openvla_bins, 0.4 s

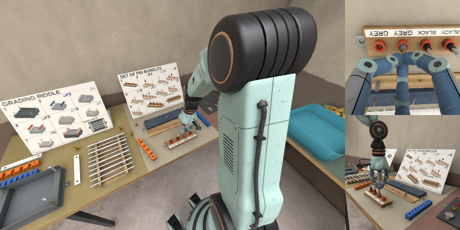R 73 85 708, -5 71 70, -100 -6 -1, 0, tips 0 -6 146, 7 4 146, -6 4 146. Base. Camera 638, 0 -71 -71

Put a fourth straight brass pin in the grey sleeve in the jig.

128 126 125 128 128 128 0 128 124 130 134 131 131 122 131 132 128 128 128
